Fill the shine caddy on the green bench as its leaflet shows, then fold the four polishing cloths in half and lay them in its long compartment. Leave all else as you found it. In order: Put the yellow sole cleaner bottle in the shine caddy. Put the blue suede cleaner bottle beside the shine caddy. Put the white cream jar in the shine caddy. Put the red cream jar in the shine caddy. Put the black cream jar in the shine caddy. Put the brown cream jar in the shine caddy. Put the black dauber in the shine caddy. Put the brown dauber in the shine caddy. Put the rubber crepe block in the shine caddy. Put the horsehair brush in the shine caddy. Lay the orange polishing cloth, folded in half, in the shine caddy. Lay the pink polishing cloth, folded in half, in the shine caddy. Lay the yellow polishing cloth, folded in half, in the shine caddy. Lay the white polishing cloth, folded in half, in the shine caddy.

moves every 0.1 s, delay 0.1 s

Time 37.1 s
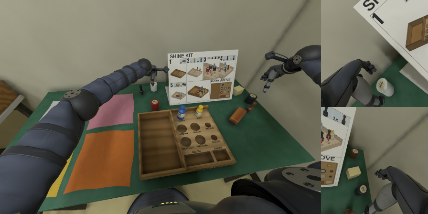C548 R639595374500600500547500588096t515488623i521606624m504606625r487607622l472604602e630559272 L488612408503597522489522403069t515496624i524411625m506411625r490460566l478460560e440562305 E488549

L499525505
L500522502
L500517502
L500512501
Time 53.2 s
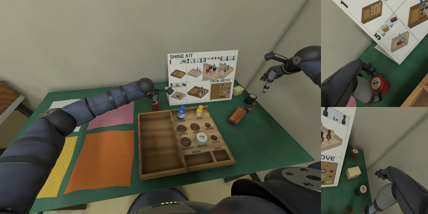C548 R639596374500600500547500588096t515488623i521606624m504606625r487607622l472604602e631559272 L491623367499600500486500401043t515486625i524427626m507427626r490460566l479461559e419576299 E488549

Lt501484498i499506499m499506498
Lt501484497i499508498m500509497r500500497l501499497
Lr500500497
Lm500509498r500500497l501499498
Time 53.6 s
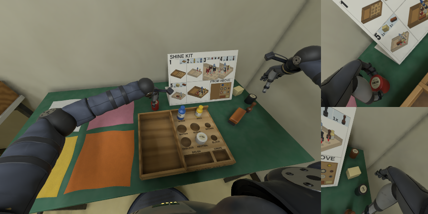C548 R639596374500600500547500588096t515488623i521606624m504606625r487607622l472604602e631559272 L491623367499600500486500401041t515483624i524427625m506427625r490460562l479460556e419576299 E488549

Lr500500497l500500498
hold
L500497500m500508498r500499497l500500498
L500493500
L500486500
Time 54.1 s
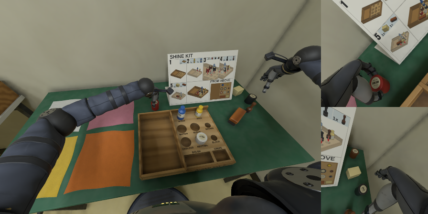C548 R639596374500600500547500588096t515488623i521606624m504606625r487607622l472604602e631559272 L491622367499600500486500401041t516483624i524427625m506427626r490459558l479460553e419575299 E488549

L500480499r499499498l500499499e498487503
L499474499
L499469500
L501467497499501500500
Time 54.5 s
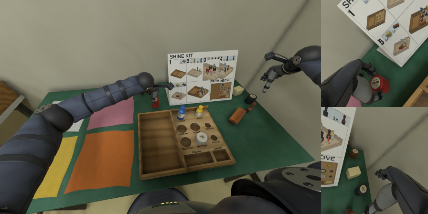C548 R639596374500600500547500588096t515488623i521606624m504606625r487607622l472604602e631559272 L491615367499600500486500401041t516483624i524427625m506427626r490458556l479459551e418571300 E488549

L504466492
L507472482500503500500
L511484470500505500500e494494499
L513493463500506500500e493497498
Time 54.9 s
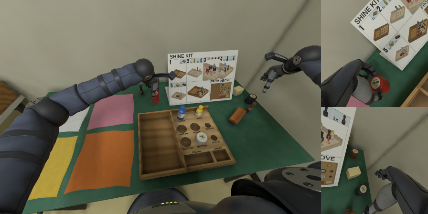C548 R639596374500600500547500588096t515488623i521606624m504606625r487607622l472604602e630559272 L493601362499600500483500401041t516483624i524427625m506427626r490458556l478459551e417565301 E488549

L515498459500507500500e494500498
L516499457499507500500e498502499
L517500457499507500500e501502500
L517499458500507500500e501503500
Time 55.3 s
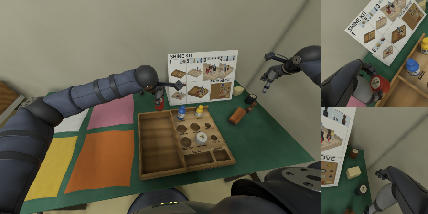C548 R639596374500600500547500588096t515488623i521606624m504606625r487607622l472604602e631559272 L499600344500600500473500404041t516483624i524427625m506427626r490458556l478459551e415565300 E488549

L517499458499507500500e503503501
L520499460499506500500e510500504
L524500463499506500500
L529500467499506500500
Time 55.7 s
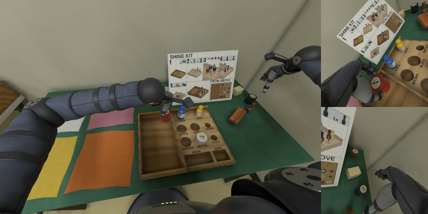C548 R639596374500600500547500588096t515488623i521606624m504606625r487607622l472604602e631559273 L506600329500600500465500406041t516483624i524427625m506427626r490458556l478459551e418565301 E488549

L534501470499506500500
L535503472499506500500
L534504473499505500500t499485498r500499499l500499499e533490506
L528508478500504500500e526485505
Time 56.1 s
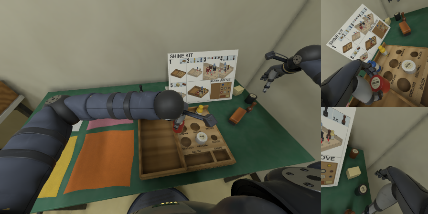C548 R639595374500600500547500588096t515488623i521606624m504606625r487607622l472604602e630559273 L522600314500600499456499410041t515483624i524427625m506427626r490458556l478459551e433564304 E488549

L518514485500503500500e517495502
L509519491
L504521497t501484497i499507499
L501519499
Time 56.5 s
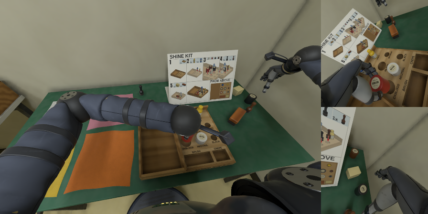C548 R639596374500600500547500588096t515488623i521606624m504606625r487607622l472604602e630559273 L528606308499600499453498412041t514483624i524427625m506427626r490457556l478458550e438564305 E488549

L500515499500501500500e500515497
L500509499e500514497
Le499505499
L499500500
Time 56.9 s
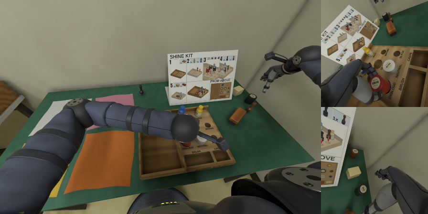C548 R639596374500600500547500588096t515488623i521606624m504606625r487607622l472604602e630559272 L529613307499600498452498412041t514483624i524427625m506427626r490457556l478458550e438570304 E488549

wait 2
L500500500
hold
L500502500
L500502500501500500500
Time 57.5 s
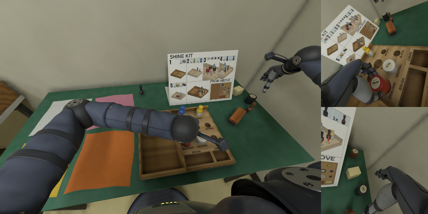C548 R639596374500600500547500588096t515488623i521606624m504606625r487607622l472604602e630559272 L529613308499600499452498412041t514483624i524427625m506427626r490457556l478458550e438570304 E488549

L500503500
L500503500
L500503500t502484498
L500503500
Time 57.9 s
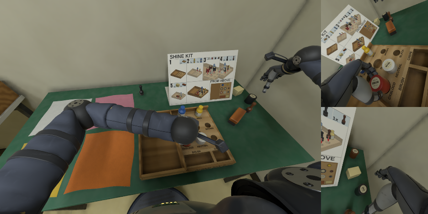C548 R639596374500600500547500588096t515488623i521606624m504606625r487607622l472604602e630559272 L529615308499600499452499412041t514483624i524427625m506427626r490457556l478458550e438571303 E488549

L500503500
L499502500
L499502500
hold
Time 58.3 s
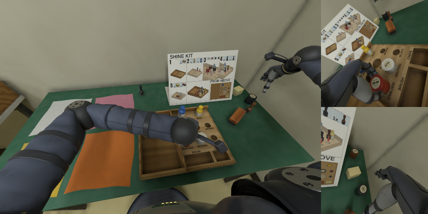C548 R639596374500600500547500588096t515488623i521606624m504606625r487607622l472604602e630559272 L529616308499600499452499412041t516483625i524427625m506427626r490457556l478458550e438572303 E488549

hold
hold
L500501500
L500503500
L500504499
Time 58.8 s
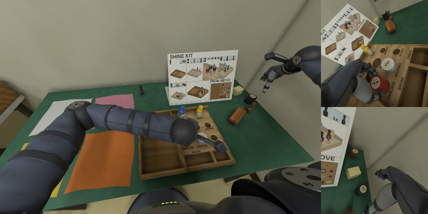C548 R639596374500600500547500588096t515488623i521606624m504606625r487607622l472604602e630559272 L529617308499600499452499412041t516483625i524427625m506427626r490457556l478458550e438572303 E488549

L500505499
L500506500
L500506500e499512497
L499505500e498515496
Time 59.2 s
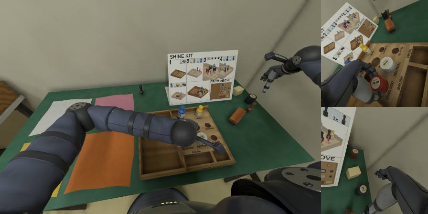C548 R639596374500600500547500588096t515488623i521606624m504606625r487607622l472604602e630559272 L529619308499600499452499412041t516483625i524427625m506427626r490457556l478458550e438575302 E488549

L499503500e499513496
L500501500
hold
hold
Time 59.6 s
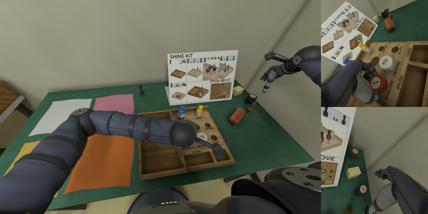C548 R639596374500600500547500588096t515488623i521606624m504606625r487607622l472604602e631559272 L529621308499600499452499412041t516483625i524427625m506427626r490457556l478458550e438579301 E488549

hold
Lt500492499i500504500m500504499
Lt499500500i500501500m500501500
Lt500501500i500499500m500498500
Lt500502500i500497500m500497500
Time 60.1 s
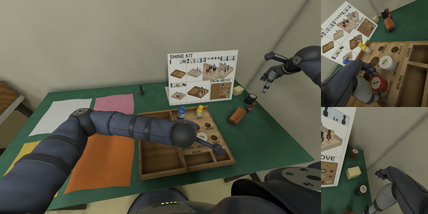C548 R639596374500600500547500588096t515488623i521606624m504606625r487607622l472604602e631559272 L529621308499600499452499412043t515485625i524426626m506426626r490457556l478458550e438579301 E488549

Lt500503500i500496500m500496500
Lt500507500i500492500m500491500r500501502l500501501
Lt500504500m500493500r500502506l501502505
Lr500501505l500501504
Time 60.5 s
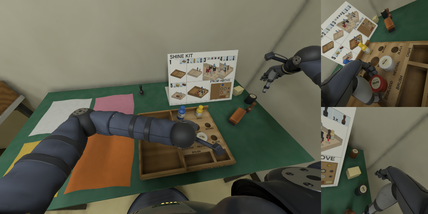C548 R639596374500600500547500588096t515488623i521606624m504606625r487607622l472604602e631559272 L529621308499600499452499412054t515489625i524420626m507419626r490458557l478459551e438578301 E488549

Lr500501503l501501506
Lr500501505
Lt500499500l501501504
Lr500500504l500500502
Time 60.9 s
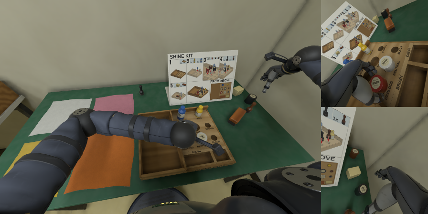C548 R639596374500600500547500588096t515488623i521606624m504606625r487607622l472604602e631559272 L529621308499600499452499412058t515490625i524417626m507417626r490460563l479460558e438578301 E488549

Ll500500501
hold
hold
L499495500
L499489500
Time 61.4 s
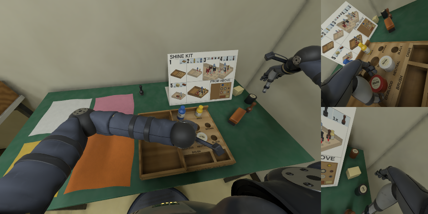C548 R639596374500600500547500588096t515488623i521606624m504606625r487607622l472604602e631559272 L529620308499600499452499412057t515489625i524417626m507417626r490460566l479460559e438578301 E488549

L500482500
L500477500
L497471500500499500500e501481505
L493469501e496467507
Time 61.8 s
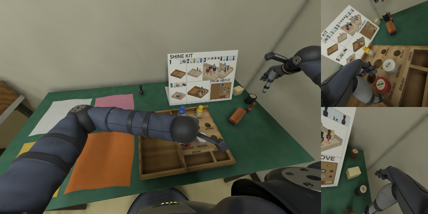C548 R639596374500600500547500588096t515488623i521606624m504606625r487607622l472604602e630559272 L528611308499600499453499412057t515489625i524417626m507417626r490460566l479460559e438573303 E488549

L481471504500497500500e481457507
L469475507500495500500e471465502
L459480508500494500500e463481496
L454484509500493499500t500497500i500504500m500505500e456488492
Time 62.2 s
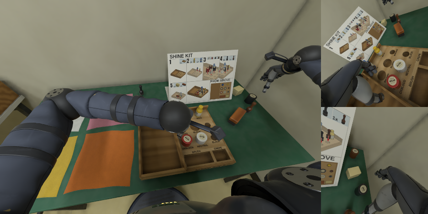C548 R639596374500600500547500588096t515488623i521606624m504606625r487607622l472604602e630559272 L517600310499600500458499409057t515489625i524417626m507417626r490460566l479460559e427560304 E488549

L452486510500493499500t500496500i500505500m500506500e456492488
Re500501500 L452486510500493500500i500505500m500506500
L453486510500493500500t500496500i500504500
L452488510500493501500t500496500
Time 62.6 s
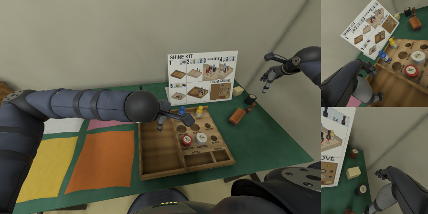C548 R639596374500600500547500588096t515488623i521606624m504606625r487607622l472604602e631559273 L496594315501600500468500405047t515485625i524423626m506424626r490460566l479460559e408557298 E488549

L452489511500492501500t500499499m500502499
L451492511500492500500t500495499i500504499m500504499r500500499e460494474
L451494511500492500500t499499500i500501500m500501500r500500501
L451495512500493500500m500499500
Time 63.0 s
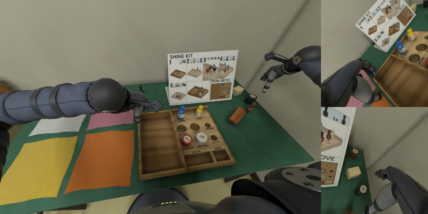C548 R639596374500600500547500588096t515488623i521606624m504606625r487607622l472604602e631559272 L478590319501600500478500402040t516482624i524426625m506426625r490460565l479460559e394556290 E488549

L451496511500493500500i500498500r500500501
L451496512500492500500
L452496512500492501500
L452496511500492501500
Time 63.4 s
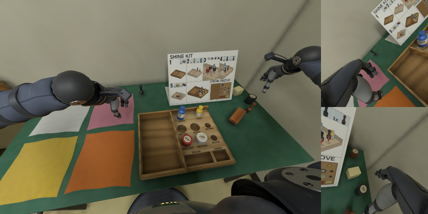C548 R639596374500600500547500588096t515488623i521606624m504606625r487607622l472604602e631559272 L457589324501600500489500401042t515482625i524425625m506425625r490460567l479460559e379556276 E488549

L456496510500493500500
L461496509500494500500
L469497508500495500500e489496481
L475498506500495500500
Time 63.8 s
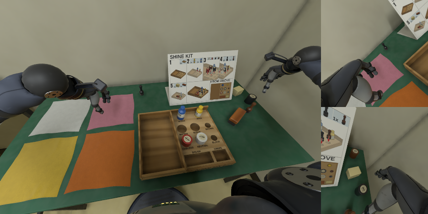C548 R639596374500600500547500588096t515488623i521606624m504606625r487607622l472604602e631559272 L439587329501600500499500400042t515482625i524424625m506425625r490460567l479460559e371556264 E488549

L481498505
L486498504500498500500
L492499501
hold
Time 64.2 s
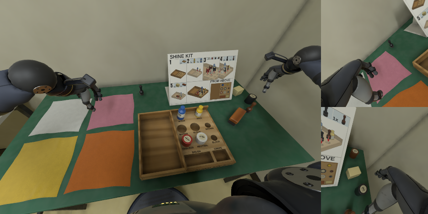C548 R639596374500600500547500588096t515488623i521606624m504606625r487607622l472604602e631559272 L431586331501600500503500400042t515482625i524424625m506425625r490460567l479460559e368555259 E488549

hold
hold
E493499
E473495
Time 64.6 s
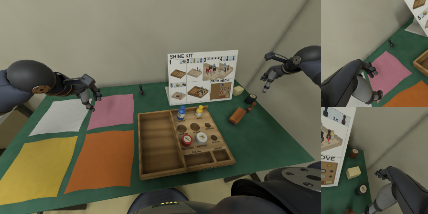C548 R639596374500600500547500588096t515488623i521606624m504606625r487607622l472604602e630559273 L431586330501600500503500400042t515482625i524424625m506425625r490460567l479460559e368555258 E488549

L500500500 E444489
E411483
E382477
E360473
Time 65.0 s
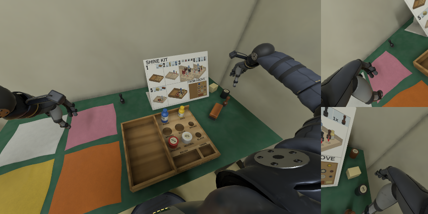C545 R586597410500600500517500599096t515488623i521606624m504606625r487607622l472604602e610560311 L403587303500600500535500406042t515482625i524424625m506425625r490460567l479460559e365556215 E470545

E349471
E348471
E359473
E380477
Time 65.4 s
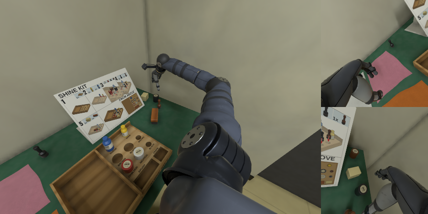C539 R475600428500600500461500592096t515488623i521606624m504606625r487607622l472604602e548562357 L378590239500600500580500440042t515482625i524424625m506425625r490460567l479460559e394558144 E437539

E409483
E444490
hold
hold
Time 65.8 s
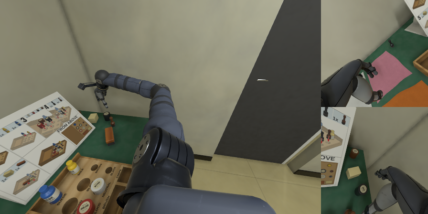C534 R401601404500600500429500570096t515488623i521606624m504606625r487607622l472604602e495564366 L383591192500600501597500475042t515482625i524424625m506425625r490460567l479460559e434560110 E415535

hold
hold
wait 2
R502498495t500503501i500497501m500497500r500497500l500498501
R504497490500498500500t500511501i500489501m500488500r500488500l500491504
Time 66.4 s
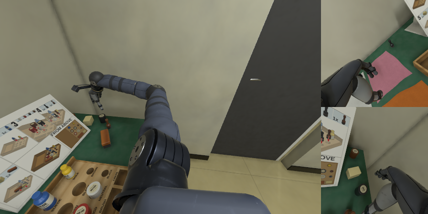C534 R398601402500600500428500569096t515488623i521606624m504606625r487607622l472604602e494564366 L383591190500600501597500476042t515482625i524424625m506425625r490460567l479460559e435560110 E414534

R506495484500496500500t500512501i500489501m500488500r500488500
R508494478500495500500t500512500i500488500m500488500r500489500
R510493472500494500500t500504500i500499500m500499500r500495500l501496502
R511491467500493500500t501520500i500490501m500494500r500495500l501495503
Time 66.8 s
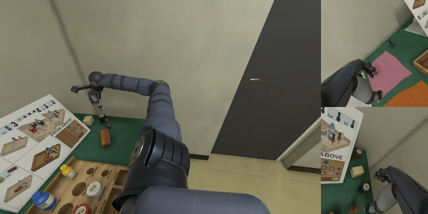C534 R401599394500600500424500565075t515502624i521591626m504592625r488593622l472596606e501554366 L383591190500600500597500476042t515482625i524424625m506425625r490460567l479460559e435560109 E414534

R514490461500492500500t500505500i500499500m500499500
R516489457499491500500t501520499i500490500m500494500
R517488455499491500500t499493500i500501499m500498500e521475493
R516487454500491500500e519481493
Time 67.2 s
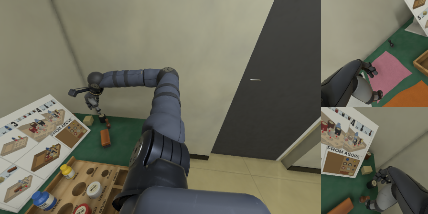C534 R407595377500600500417500555055t516517625i521585626m504589625r488589622l473589609e510540364 L383591190500600500597500476042t515482625i524424625m506425625r490460567l479460559e435560110 E414534

R516488454500490500500
R515489455499490500500
R514489459499491500500
R513490464499492500500
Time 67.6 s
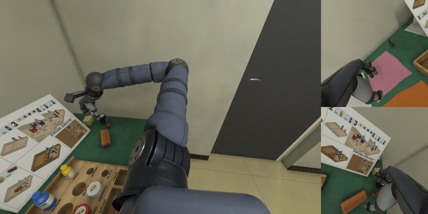C534 R414590358500600500410499543067t514506625i521588625m504588625r488589622l473589609e517533360 L383591190500600500597500476042t515482625i524424625m506425625r490460567l479460559e435560110 E414534

R511492471499494500500
R508494477500495500500
R506496482500496500500
R504496487500497500500
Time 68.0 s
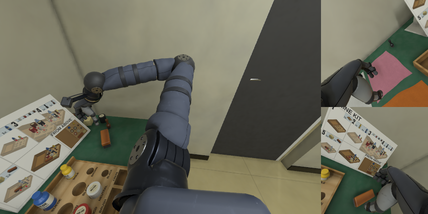C534 R418587346499600500406499535067t514506625i521588625m504588625r488589622l473589609e520531359 L383591190500600500597500476042t515482625i524424625m506425625r490460567l479460559e435560110 E414534

R502497493
hold
hold
hold
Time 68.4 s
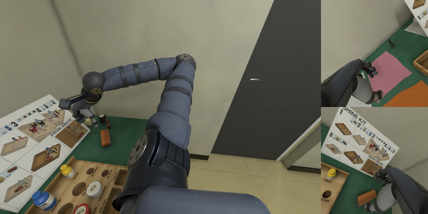C534 R419586343499600500406499533067t514506625i521588625m504588625r488589622l473589609e520531359 L383591190500600501597500476042t515482625i524424625m506425625r490460567l479460559e435560110 E414534

R500501500499500500500
R499501497497501500500
R498501494494502501500
R496503489490503502500
